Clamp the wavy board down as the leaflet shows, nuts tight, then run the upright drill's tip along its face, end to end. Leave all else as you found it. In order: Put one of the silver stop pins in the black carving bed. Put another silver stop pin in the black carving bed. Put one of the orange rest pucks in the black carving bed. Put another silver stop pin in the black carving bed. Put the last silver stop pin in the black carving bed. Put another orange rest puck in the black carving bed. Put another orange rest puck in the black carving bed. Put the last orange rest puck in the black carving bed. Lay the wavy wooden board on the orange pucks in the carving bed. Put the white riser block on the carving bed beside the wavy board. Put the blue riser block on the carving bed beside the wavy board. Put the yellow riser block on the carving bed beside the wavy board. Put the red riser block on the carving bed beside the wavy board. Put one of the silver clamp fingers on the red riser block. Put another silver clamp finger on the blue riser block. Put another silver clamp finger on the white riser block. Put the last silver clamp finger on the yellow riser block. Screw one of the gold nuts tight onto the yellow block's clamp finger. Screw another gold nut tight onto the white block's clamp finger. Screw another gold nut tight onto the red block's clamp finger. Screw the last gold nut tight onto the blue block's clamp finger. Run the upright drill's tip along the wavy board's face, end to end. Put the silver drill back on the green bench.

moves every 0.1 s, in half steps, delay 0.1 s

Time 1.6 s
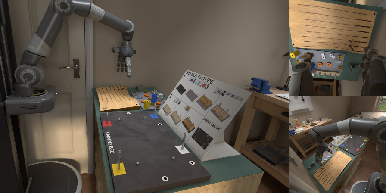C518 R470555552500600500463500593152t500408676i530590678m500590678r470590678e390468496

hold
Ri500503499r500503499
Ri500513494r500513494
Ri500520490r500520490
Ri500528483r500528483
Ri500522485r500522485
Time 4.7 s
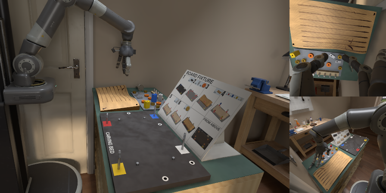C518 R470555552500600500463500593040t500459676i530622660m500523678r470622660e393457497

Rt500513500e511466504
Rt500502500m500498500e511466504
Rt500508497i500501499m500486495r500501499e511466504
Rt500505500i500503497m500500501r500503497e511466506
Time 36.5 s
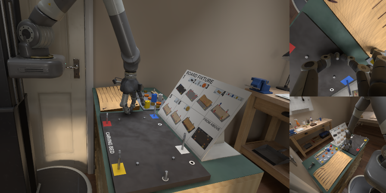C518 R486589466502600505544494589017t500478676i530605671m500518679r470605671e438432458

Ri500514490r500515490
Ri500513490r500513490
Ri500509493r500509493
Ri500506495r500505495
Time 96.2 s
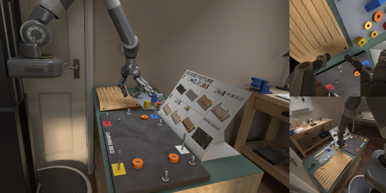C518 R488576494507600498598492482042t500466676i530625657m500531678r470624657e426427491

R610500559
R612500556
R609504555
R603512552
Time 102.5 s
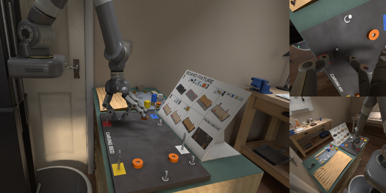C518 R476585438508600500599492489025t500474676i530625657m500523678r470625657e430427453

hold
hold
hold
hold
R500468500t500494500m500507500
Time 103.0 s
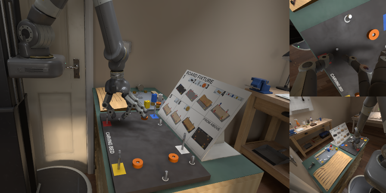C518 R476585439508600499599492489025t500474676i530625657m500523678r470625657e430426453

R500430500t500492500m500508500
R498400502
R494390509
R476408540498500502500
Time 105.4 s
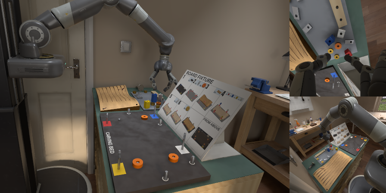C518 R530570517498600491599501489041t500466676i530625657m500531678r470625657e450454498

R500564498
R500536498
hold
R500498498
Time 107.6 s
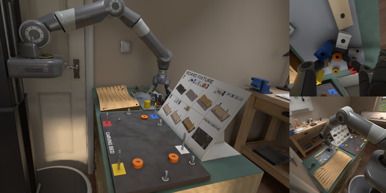C518 R530592517499600491599500489029t500472676i530622660m500524677r470621660e455465499

R500466498t500504499i500492506r500492506
R496432499t500504499i500494504m500495499r500492506
R486412493500498500500i500497502r500492505
R454428473500492500500i500496503r500494504
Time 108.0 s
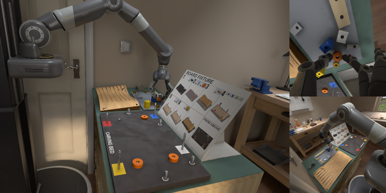C518 R530582517499600491599500489028t500472676i530613666m500524678r470612667e453460498

R418458450500486500500i500494504r500496503
R397480438500482502500i500495503r500497502
R392492435500482502500
R392500435498482502500i500498501m500494498r500499500
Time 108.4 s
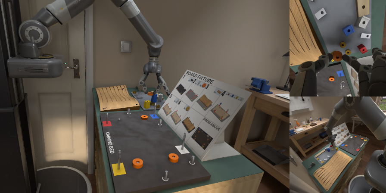C518 R512573506501600492600499500028t500473676i530608670m500524678r470606671e442441492

R394500430498480502500
R399500425498478502500
R401500418498476502500
R406500413500474502500
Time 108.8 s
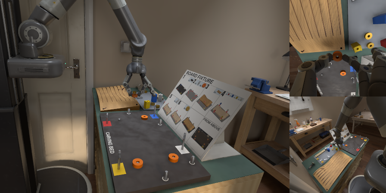C518 R489573490502600492599499516028t500472676i530607670m500524678r470606671e430428483

R414500410500476502500
R428500399498484502500
R446500389498492502500
R479500382
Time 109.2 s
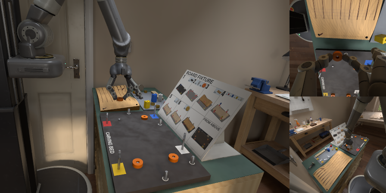C518 R473573472503600492595499531028t500472676i530606670m500524678r470606670e420420472

R510504381
R535516395
R544530415
R534548448
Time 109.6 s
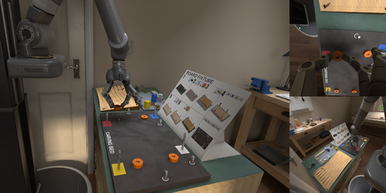C518 R473575447503600493595500532028t500472676i530606670m500524678r470606670e422421460

R516556478
R505538495
hold
hold
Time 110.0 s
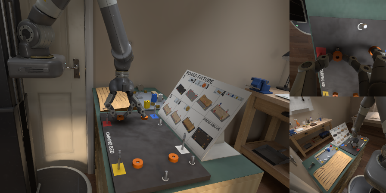C518 R478585439502600492595501532028t500472676i530606670m500524678r470606670e432428455

hold
hold
hold
hold
R495506515
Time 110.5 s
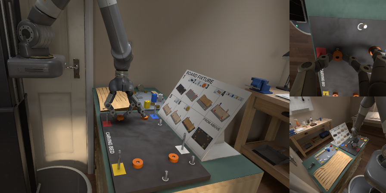C518 R478585439502600492595500532028t500472676i530606670m500524678r470606670e432428456

R494512528
R494514522
R498514509
R500516500
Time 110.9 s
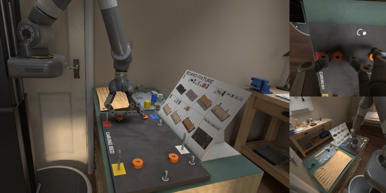C518 R477587443502600492595500532028t500472676i530606670m500524678r470606670e434428458

R500514498
R500510500
hold
hold
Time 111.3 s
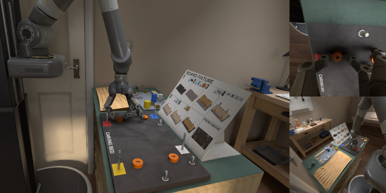C518 R477589444502600492595501532028t500472676i530606670m500524678r470606670e436430458

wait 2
Rt500502500m500497500
Rt500499500m500499500
R500502500t500498500m500502500
Rt500497500m500503500
Rt500496500m500504500
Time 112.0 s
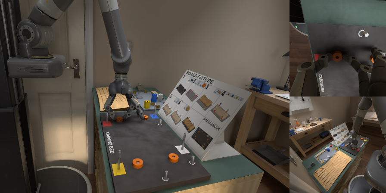C518 R477589444502600492595500532030t500471675i530606670m500525678r470606670e436430458

Rm500504500
Rt500496500m500504500
Rt500496500
Rt500496500m500503500
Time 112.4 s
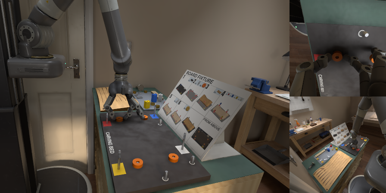C518 R477589444502600492595500532035t500469675i530606670m500528677r470606670e436430458

Rt500496501
hold
Rt500497501m500502501
R500484500t500494501i500509494m500504501r500509494
R500456498t500493501i500513491r500513491
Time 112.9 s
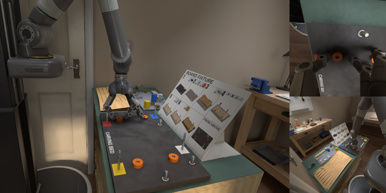C518 R477589444502600492595501532040t500467675i530606670m500530678r470606670e436430458

R500444512500492498500t500498500i500514490r500513491
R499454535502478498500t500501500i500510492m500501500r500510492
R502474561504462499500i500506495r500507495
R504490579504448499500t500502500i500504497
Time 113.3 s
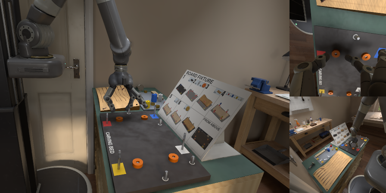C518 R477579449505600493590498543047t500463676i530621660m500533678r470621660e427424459

R502498589504442499500r500503498
R501500594504440499500
R503500595506440499500i500500499
R503502595508440498500i500502498
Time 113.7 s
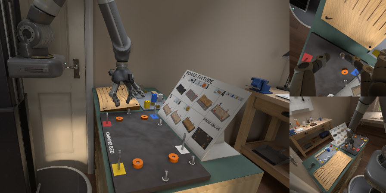C518 R477578469507600498563497578045t500464676i530623659m500533678r470624657e425422462

R505500593506440501500i500503497
R505500593506440501500i500505496
R503500593506442501500
R503500593506442501500i500502498
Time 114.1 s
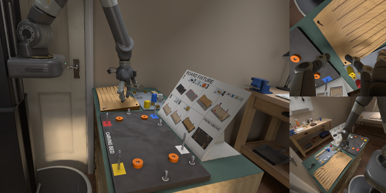C518 R478578490506600506522493597045t500464676i530624658m500533678r470624658e428424463

R505500593507440503500
R505500593507440503500
R505500593507442503500
R505500595505442505500
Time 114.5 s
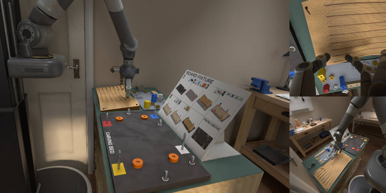C518 R479578510500599511476489596045t500464676i530625657m500533678r470624658e434429464

R505500595505440505500
R505502595505440503500
R503500593503442504500
R503500593503444505500
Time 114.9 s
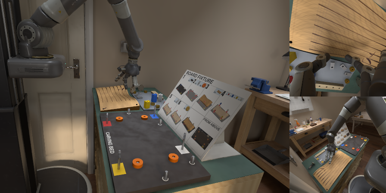C518 R480578531491599512436485575045t500464676i530625657m500533678r470624658e444437467

R504508577503454504500
R504522548500468502500
R501524526500484502500
R500512510502496500500
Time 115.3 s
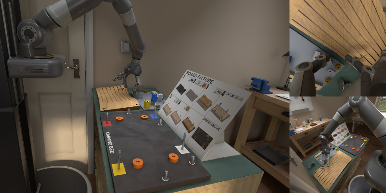C518 R480581546485598509416483552045t500464676i530625657m500533678r470624658e451447475

hold
hold
R500500498500500500500
hold
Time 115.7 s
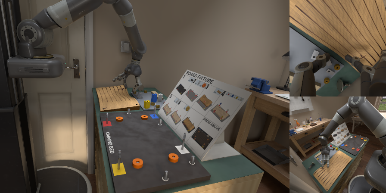C518 R480582546485598509416483551045t500464676i530625657m500533678r470624658e452449476

R500500500
hold
hold
R500520500
R500538500
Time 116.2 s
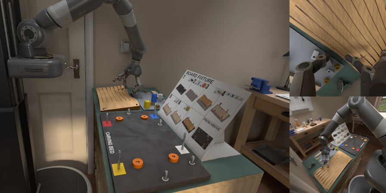C518 R480582546485598509416483551045t500464676i530625657m500533678r470624658e452449476

R500540500
R500532500
R498522500
R498516500
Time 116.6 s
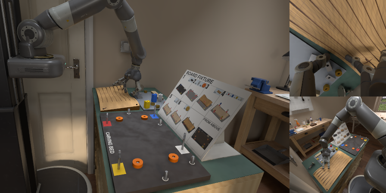C518 R480590546485598509416483551045t500464676i530625657m500533678r470624658e455453478

R498510498
R493506497
R485504495
R478502490
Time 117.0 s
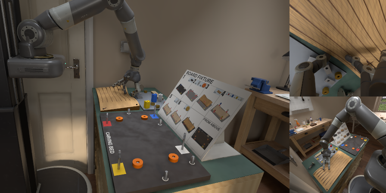C518 R479592546485598509416483551045t500465676i530625657m500533678r470624658e456454478

R467502487e496492491
R460502486
R458502486t500503500
R459502488
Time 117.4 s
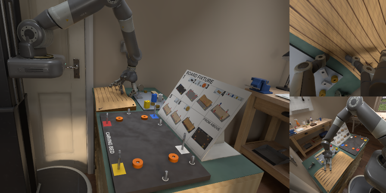C518 R473592544486599509416483551047t500462676i530625657m500533678r470624658e454452477

R456502487t500504500
R456502487t500505499
R458504486
R463504487t500505499
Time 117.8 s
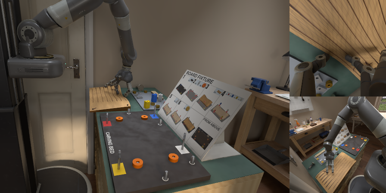C518 R465592541486599509416483551047t500463676i530625657m500533678r470624658e452448477

R474502493t500505499
R487502497
hold
hold
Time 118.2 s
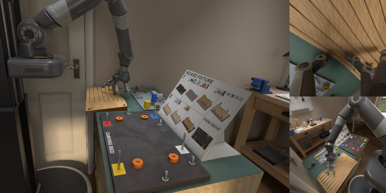C518 R462593540486599509416483551046t500464676i530625657m500533678r470624658e451446477

R502494502
R511484504t500505500
R509468502
R498454498t500499500
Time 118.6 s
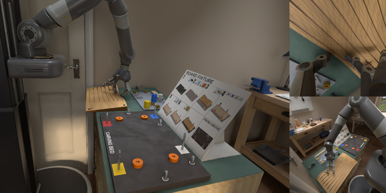C518 R463590541485599509416483551042t500468675i530625657m500533678r470624658e451446476

R476446493t500497500
R461446488
R458454486
R467466488
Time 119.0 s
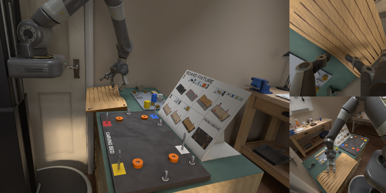C518 R457579539486599509416483551044t500466676i530625657m500533678r470624658e444438472

R482482493
hold
hold
hold
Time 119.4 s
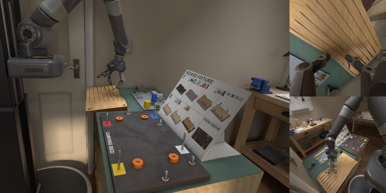C518 R454575537486599509416483551044t500465676i530625657m500533678r470624658e439433470

Rt500499500
Rt500491503i500495504m500508502r500496503
Rt500473506i500485511m500525504r500488509
Rt500454503i500474517m500545502r500476515
Rt500452498i500472517m500546498r500480512
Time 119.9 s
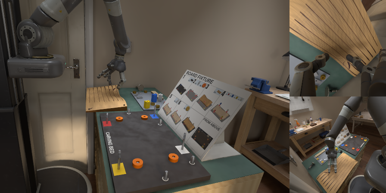C518 R454575537485598509416483551061t500457679i530619661m500542680r470617664e440434470

Ri500479511m500530496
Rt500483496m500517496r500490504
Rt500490497
hold
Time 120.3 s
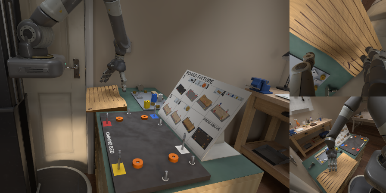C518 R454575537485598509416483551151t500412678i530592678m500586679r470596676e440434470

Rt500501499i500495501m500496500r500493501
R500498500t500512499i500487500m500488500r500487500
Rm500488500r500488500
R500498500t500509499i500490500m500489500r500489500
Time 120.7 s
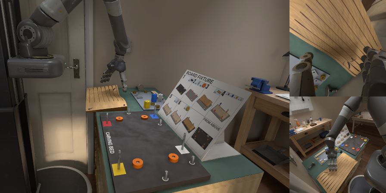C518 R454575537485598509416483551152t500410677i530588679m500587678r470588678e440434470

Rt500507499i500489500m500489500r500488500
Rt500507500i500489500m500489500r500488500
Rt500507500i500489500m500489500r500489500
Rt500507500i500489500m500489500r500488500
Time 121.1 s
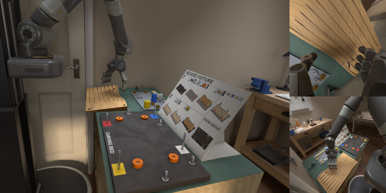C518 R454575538485598509416483551123t500423676i530570678m500570678r470569678e440433470

Rt500508500i500489500m500489500r500488500 B499500500
Rt500508500i500489500m500489500r500488500 B494500502
Rt500509500i500489500m500489500r500488500 B484500506
Rt500510500i500489500m500488500r500488500 B472500512
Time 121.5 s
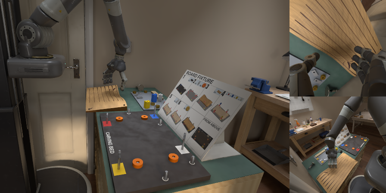C518 R454575537485598509416483552102t500431676i530557678m500557678r470556678e439433469

Rt500510500i500488500m500488500r500488500 B462499520
Rt500511500i500488500m500488500r500488500 B454498524
Rt500511500i500490500m500495500r500495500 B446498525
Rt500510500i500495500m500495500r500495500 B440497524
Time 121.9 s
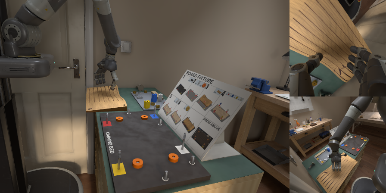C518 R437575534485598509415482549077t500442676i530543678m500543678r470541678e424433466

R498498498t500511500i500496500m500496500 B436497525
Rt500512500 B434497523
Rt500501500m500499500 B434497522
Rt500503499i500497499m500497499r500497499 B436497521
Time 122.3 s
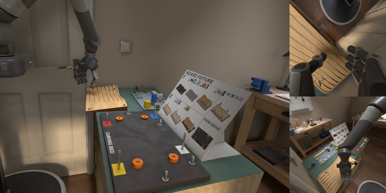C518 R406575530484598508412483544060t500454677i530537678m500537678r470537678e397433461

Rt500505500i500500499m500499500r500499500 B440497518
Rt500504499i500499500m500498500r500499500 B445498515
Rt500505499i500499500m500498500r500499500 B452498511
Rt500503500i500501500m500501500r500501500 B461498510
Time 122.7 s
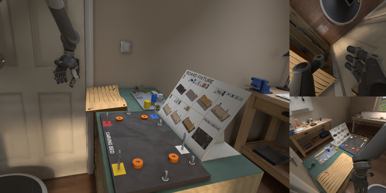C518 R376575523484599507409483538054t500458676i530536678m500536678r470536678e372433454

Rt500502500i500501500m500501500r500501500 B472498506
B482498502
hold
hold
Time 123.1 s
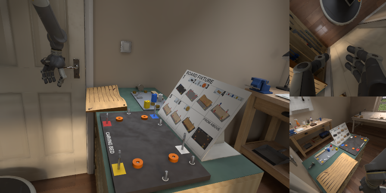C518 R362575519484599506408483536052t500461676i530536678m500536678r470536678e360433450

hold
R500500500
hold
hold
